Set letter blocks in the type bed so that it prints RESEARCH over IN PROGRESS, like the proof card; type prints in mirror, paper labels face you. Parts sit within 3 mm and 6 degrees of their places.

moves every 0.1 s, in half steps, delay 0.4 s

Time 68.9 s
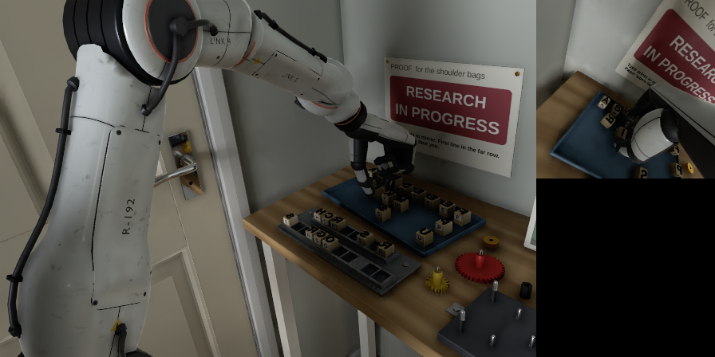C527 R549612453499600498588501547009t521545677i522589679m509562605r486557593l470556585e472504354

R500496498t502513496i502489496l501500496
R500488498t502514496i502489497m500500495r500500496l501501496
R498478498m500500495r500500496l501501496
R498464498i502488497r500500496
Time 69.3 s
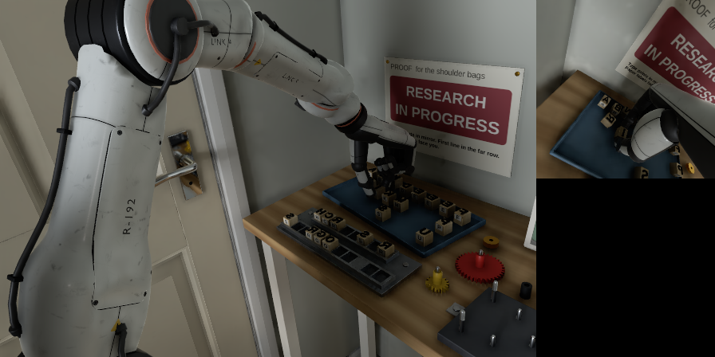C527 R550613453499600499588501547008t521545677i522586678m509562604r486557592l470556584e472505354

R498456498t501512497m500500496r500501496l500501497
R499458490m500500496r499501496l500501497
R495466476
R489480445500496500500m500500496r499501497l500501497
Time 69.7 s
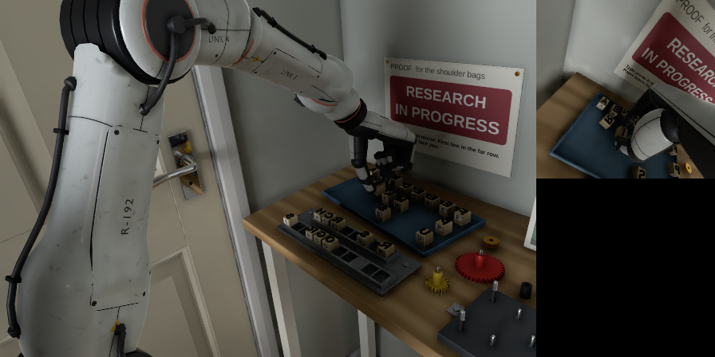C527 R549609453499600499588501547007t522547676i522587678m509562598r486557587l470557578e472504353

R481490417500494500500
R476496390500494500500m500501497r500502498l500501498
R473498374500494500500
R473500368498494502500m500502498r500502499
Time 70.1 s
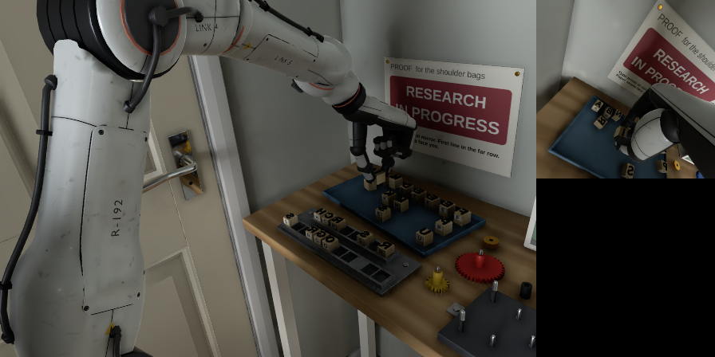C527 R549601449500600499588501547007t521546676i523586678m510562593r486558583l470558575e470502349

R471500368498492502500
R471500368498492502500
R473500370498494502500
R476504384498494502500
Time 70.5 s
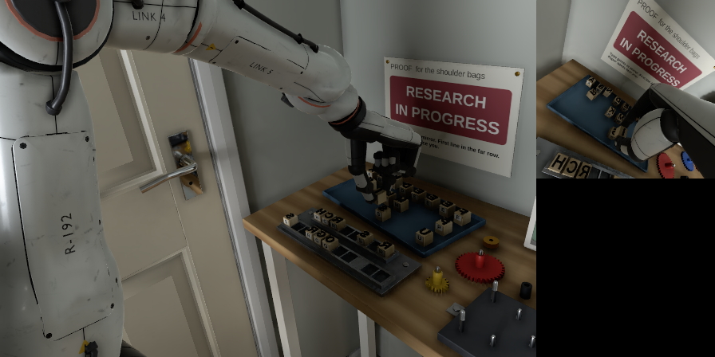C527 R543601425501600500586500552007t521546676i523586678m510563590r486559580l469559573e460494332

R479506403498494502500
R486510435496496502500
R494512466
R499512488
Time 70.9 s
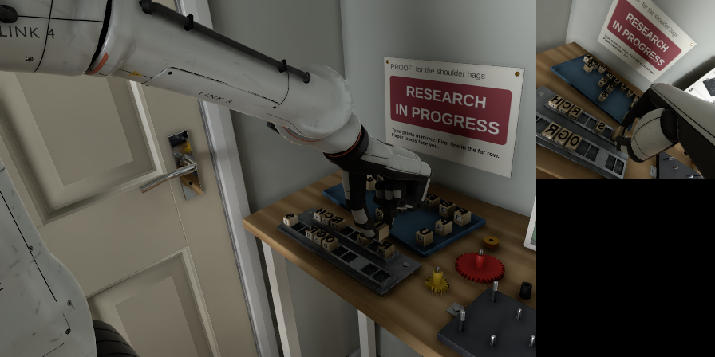C527 R537601397501600500583499556008t521546676i523586678m510564589r486560580l469559573e445492313

R500508496
hold
R502500500
hold
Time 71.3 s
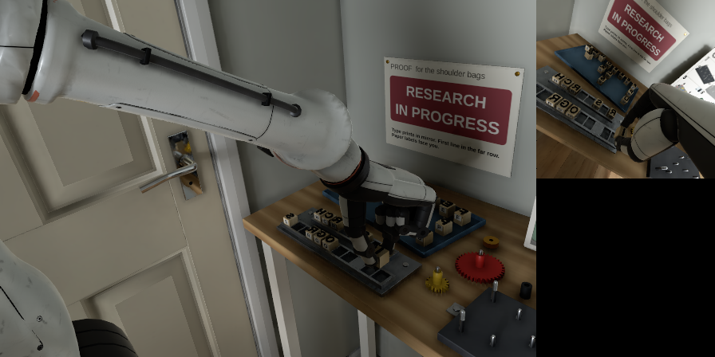C527 R534603385500600500581500558008t521546676i523586678m510564589r486560580l469559573e436493306

hold
R500508500500502500500
R498516500500504500500
R498520500500504500500
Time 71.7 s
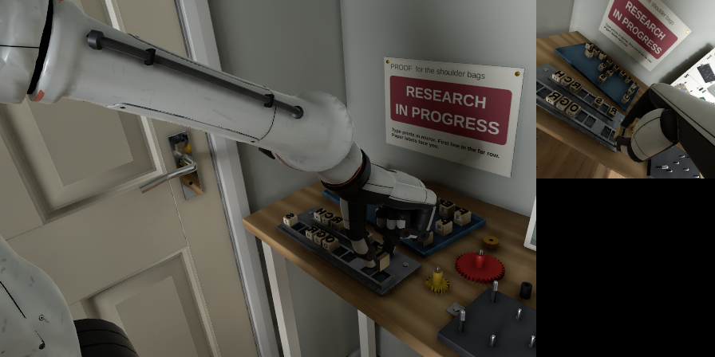C527 R534604385500600499581501558008t521546676i523586678m510564589r486560580l469559573e436493307

R500522500
R500522500
R500518500500502500500t502509498i501490497r500501499
R500512500t500503499i500497499
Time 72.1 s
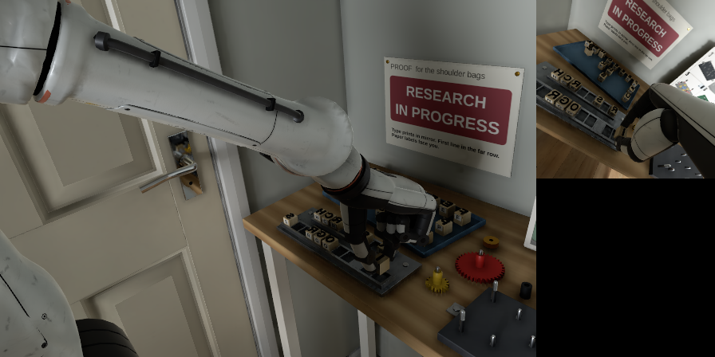C527 R534607385500600499582501557008t521546676i523586678m510564589r486560580l469559573e437493307

R500508500t500499500i500501500r500499500
R500504500t500499500i500501500r500499500
Rt500498500i500502500
Rt500498500i500502500
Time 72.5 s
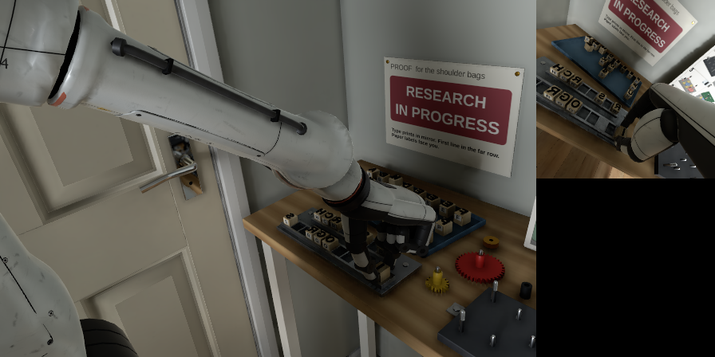C527 R534611385500600499583501556008t522546676i522586678m510564589r486561580l469559573e440492309

Rt500494500i500507500m500499502r500500502l500499502
Ri499508500m499501505r500499502l500500504
Rm499499507r500498508l500499505
R500500500i499501500m499498511r500498506l502496505
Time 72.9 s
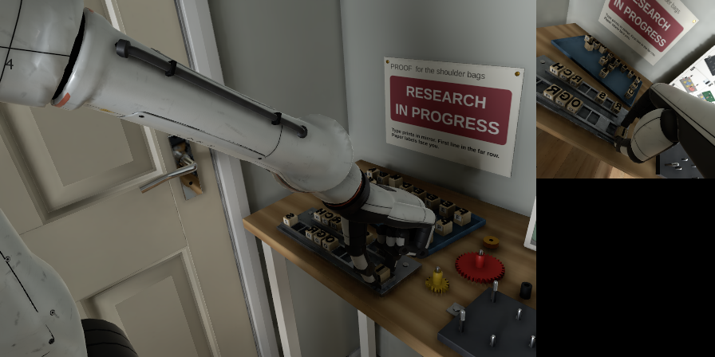C527 R534612385500600499583501556012t521544676i522588678m510564589r486560580l469559573e440492310

Rm500498509l501497506
R500500500m500501505r500500503l500500504
Rm500500503r500500503l500501504
Rm500500503l501500503
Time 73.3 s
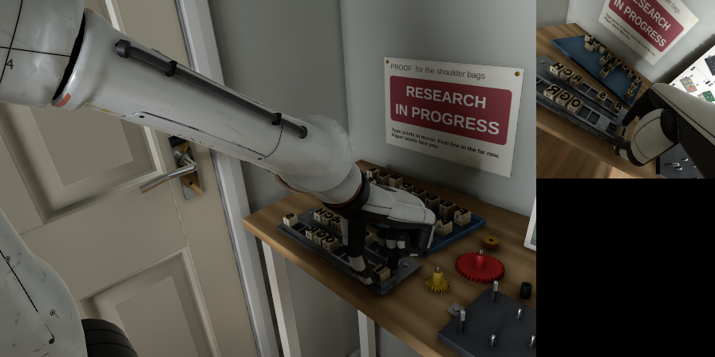C527 R534612385500600499583501556021t521539676i522597679m509564595r486558585l469558577e440492310

Rm500500503r500500503
R500494500m500500503r499500503
R500486500
R498476500t500496500i500503499r500500502
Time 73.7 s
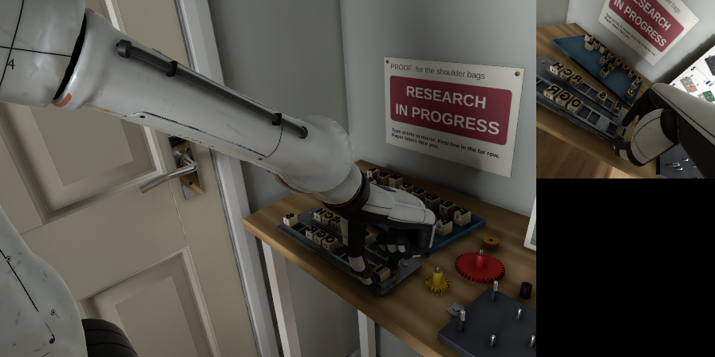C527 R534612385500600499583501556020t521538676i522596679m509562602r486557590l469557583e440492310

R498468500r500500501
R504464502t500497500
R512468509
R533476526500502500500
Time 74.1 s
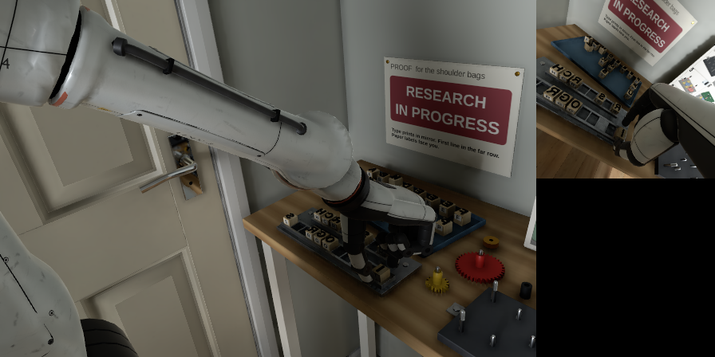C527 R534610385500600499583501556019t521538676i522595679m509562606r486557593l470556584e440492309

R561490548500504500500
R588498569500506502500
R604500580500508500500
R607500584500508498500
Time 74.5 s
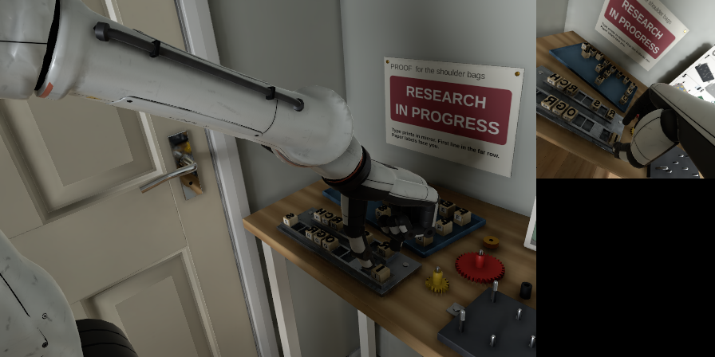C527 R536603387500600499583500556024t521535677i522598678m509562606r486557593l470556584e437493307

R598504576502508498500
R577508558502506496500
R548510535
R521510515504502496500
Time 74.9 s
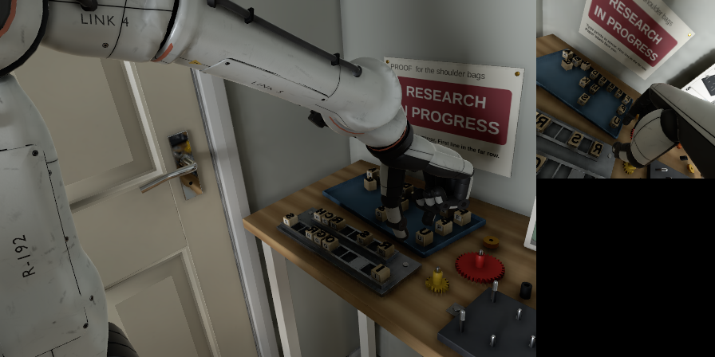C527 R556602402498600498586502551024t521535677i522598678m509562606r486557593l470556584e455492321

R506508502504502496500
R500506498
hold
hold
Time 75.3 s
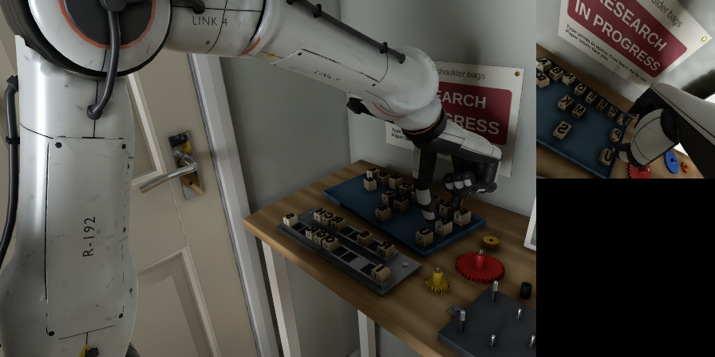C527 R570605413498600498587503549024t521535677i522598678m509562606r486557593l470556584e471497334

hold
hold
hold
R498498498
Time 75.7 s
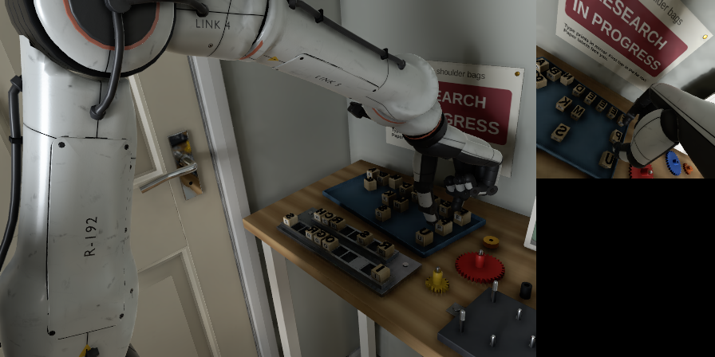C527 R571606413499600499588501548024t521535677i522598678m509562606r486557593l470556584e471497334

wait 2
R498508498t500503500
R498518498t500505500i499497500
R498522498t500505500
R500520498t500507500i500495500
R500518500t500510500i501490500
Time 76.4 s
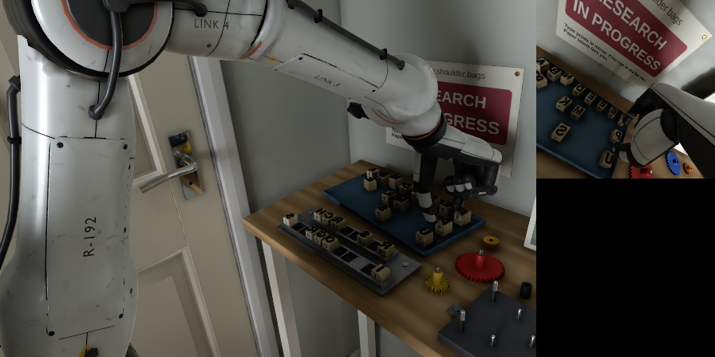C527 R570606413500600499588501548024t521535677i522598678m509562606r486557593l470556584e471497334

R498512500t500509500i501489500
R498506498t500503500i501490500
Ri499500500
Rt500505498i500497498m500500498r500500499l500500499
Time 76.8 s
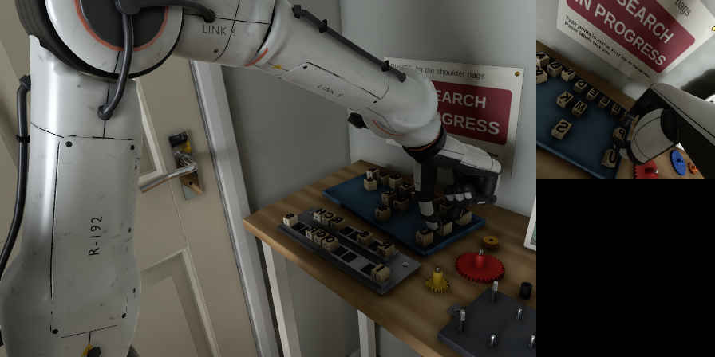C527 R571611413500600499588501548016t521542677i521595678m509562606r486557593l470556584e473498335

Rt501511496i501494497m500499495r500500496l500500496
R498496500t501513496i501490497l501500496
R498488500t501511497m500500495r500500496l501501496
R498476498i501489497m500500495r500500496l501501496
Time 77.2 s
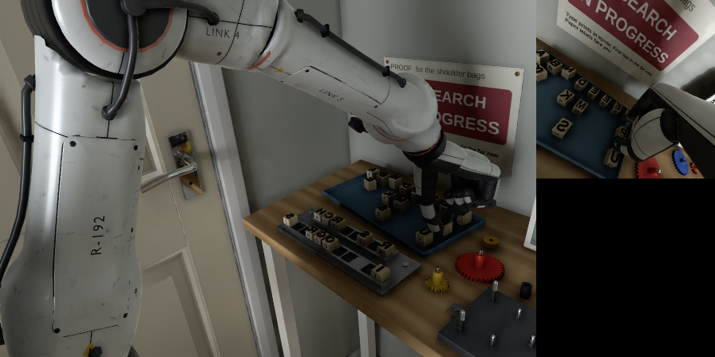C527 R570612413500600499588501548009t521545677i522588678m509562606r486557593l470556584e473498336

R498464498r500501496
R498456498m500500496r500501496l501501497
R492458498m500500496r500501496l500501497
R480466493500498500500
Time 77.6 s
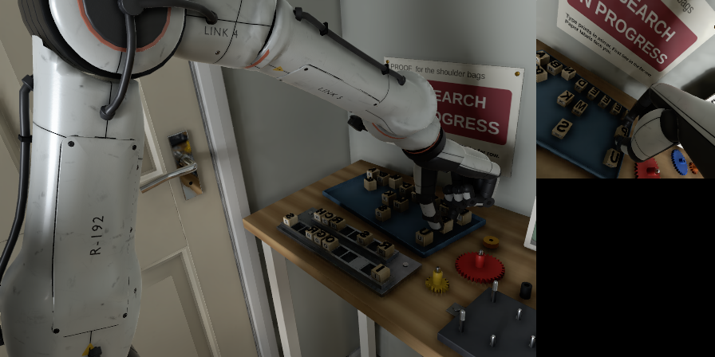C527 R570611413500600499588501548006t521548676i522588678m509562600r486557589l470556580e473498336

R455478485500496500500m500500496r500501496l500501497
R427490478500494500500m500500496l500501497
R405498473500492500500
R394500468498492502500m500501497r499502498l500501499
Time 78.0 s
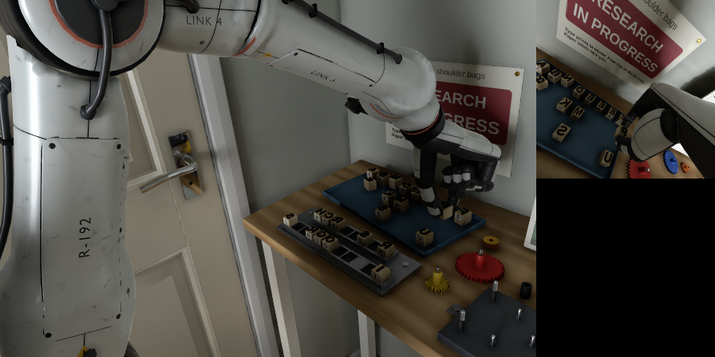C527 R569603413500600499588500548006t521548676i522588678m509562595r486558584l470558576e470497333

R388500466498492502500
R386500466498492502500
R400502470500492504500
R415508475500494504500
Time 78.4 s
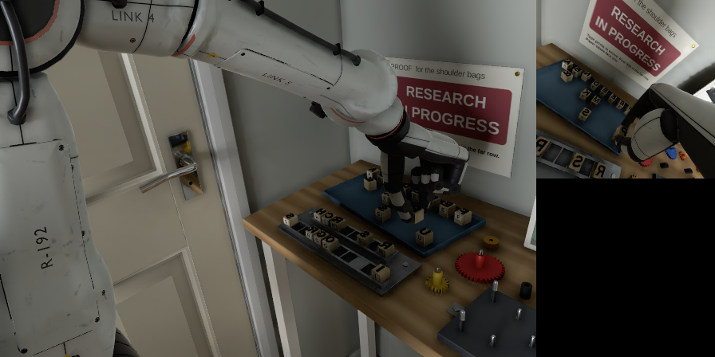C527 R553601408501600500585499553006t521548676i522588678m510562591r486559581l469559573e459493325

R445512483498496504500
R470514490
R488514497498498504500
R498508500
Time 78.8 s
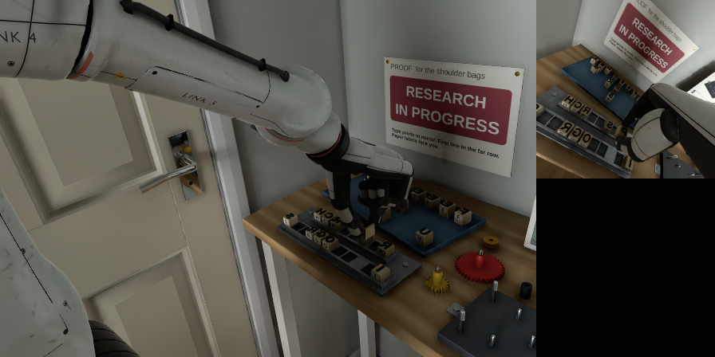C527 R530601401502600500582499557007t521548676i522588678m510563589r486560580l469560572e443492311

R500504500
R500500500500500502500
hold
hold
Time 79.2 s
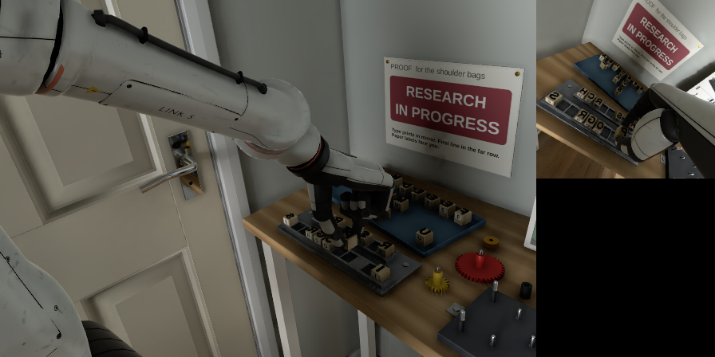C527 R524604399501600499581500559007t521548676i522588678m510563589r486560580l469560572e440493306

hold
hold
hold
R502500500
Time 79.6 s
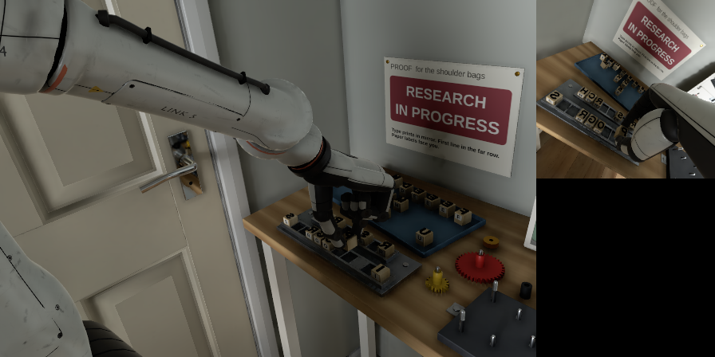C527 R524604400500600499581501559007t521548676i522588678m510563589r486560580l469560572e440493307

hold
R500500500
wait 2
R498508498
R498516498500502500500
R498522500
R498522500
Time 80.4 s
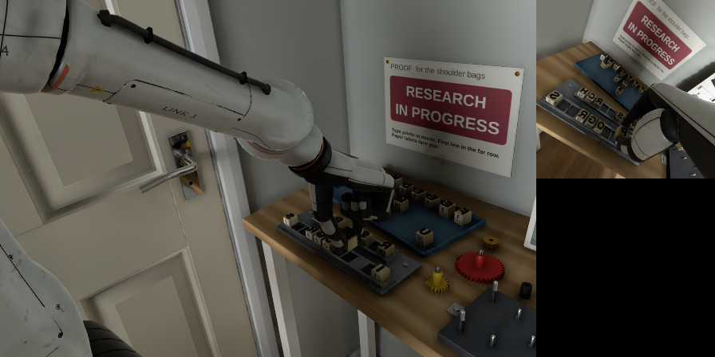C527 R524604400500600499581501559007t521548676i522588678m510563589r486560580l469560572e440492307

R498520500
R500518498t500507498i501492498m500501500r500501500
R500514500t500502499i500497499
R500510500t500499500i500501500m500499500r500499500
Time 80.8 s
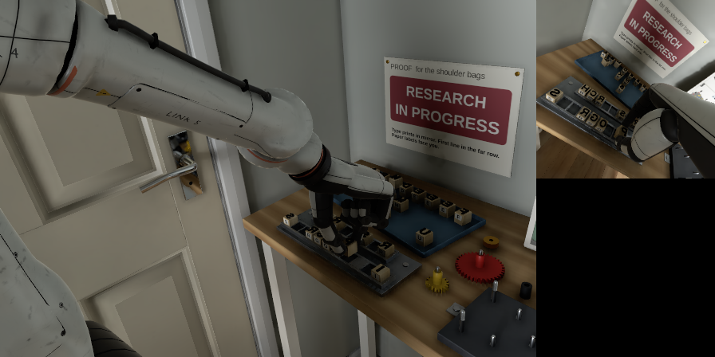C527 R523608400500600498581501558007t521548676i522588678m510563589r486560580l469560572e441492308

Rt500499500i500501500m500499500r500499500
Rt500499500i500502500
Rt500498500i500503500
Rt501496500i500505500
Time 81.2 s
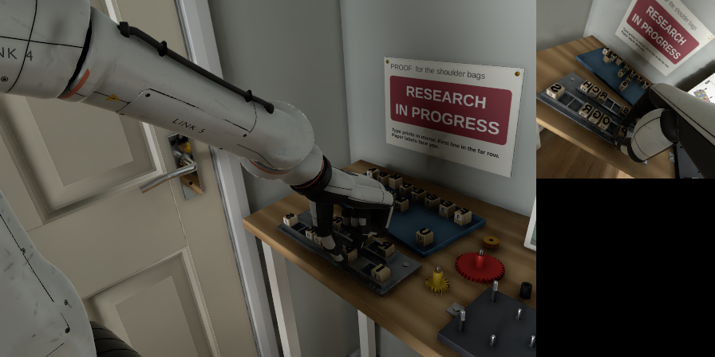C527 R523612400500600498581501558008t521547676i522588678m510564589r486561580l469560572e443492310

hold
Rt500496500m500500504r500499503l500499502
R500490500t500497500m499499508r500496504l501497507
R500480500t500495500i500502500m499499508r500498508l500498505
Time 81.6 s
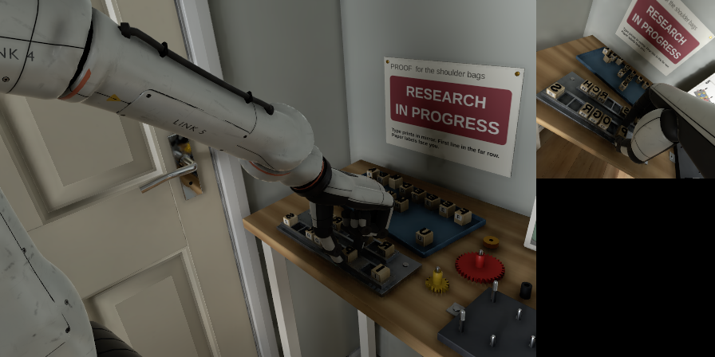C527 R523612400500600499581501558011t521545676i522591678m510563589r486559580l469560572e443492310

R500470500t500494500i500503500m500500504l501498507
R500466500m500498506r500499505l501499506
R508466502r500500503
R522470509m500499505r500500503
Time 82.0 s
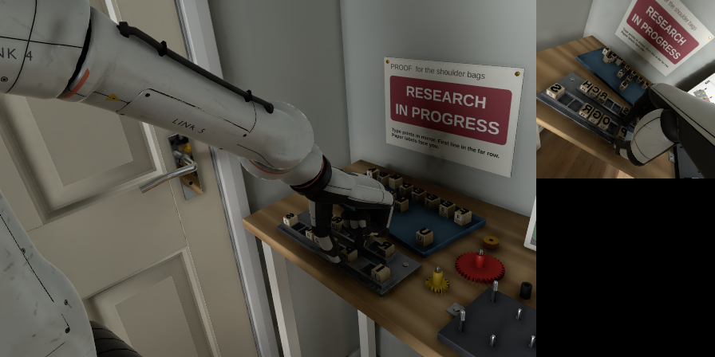C527 R523611400500600499581501558017t521540676i522595678m509562594r486557583l469557577e443492310

R553482527500502500500m500501503r500500503l501500502
R584494543500504500500r500500503
R611500556500506500500i499500500m500501502r500501502
R625500563500506500500m500501502
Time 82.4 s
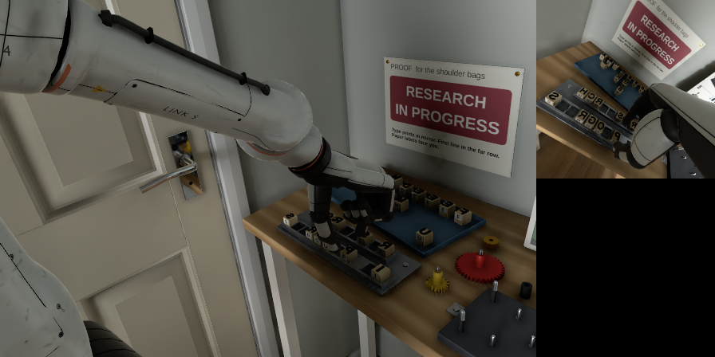C527 R525604400500600499581501558023t521535676i522598678m509559601r486556590l470556583e441492307

R631500565502506498500r500501501
R631500565502506496500m499501502
R617502559502506496500
R597506550502506496500
